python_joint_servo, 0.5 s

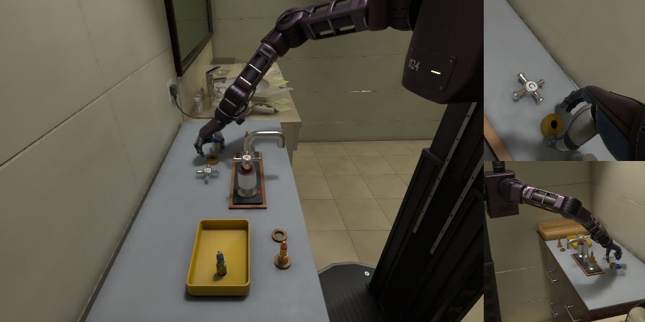R joints 77 49 -122 76 -133 17 -121, 559 -284 875, 0 0 -100, 99 16 0, 50, tips 12 8 105, 20 70 105, 5 71 105, -9 34 55, -18 33 50. Torso joints 783. Base. Camera 504 477 1321, -5 -84 -54, -100 8 -3
arm.servo_j([1.348, 0.856, -2.132, 1.329, -2.322, 0.295, -2.112])
arm.gripper.move(0.050)
arm.move_thumb(0.012, 0.008, 0.105)
arm.move_index(0.020, 0.070, 0.105)
arm.move_middle(0.005, 0.071, 0.105)
arm.move_ring(-0.009, 0.034, 0.055)
arm.move_little(-0.018, 0.033, 0.050)
torso.move(0.783)
base.move(0.000, 0.000, 0.000)

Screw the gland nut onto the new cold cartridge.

arm.servo_j([1.294, 0.828, -2.112, 1.267, -2.342, 0.265, -2.099])
arm.gripper.move(0.051)
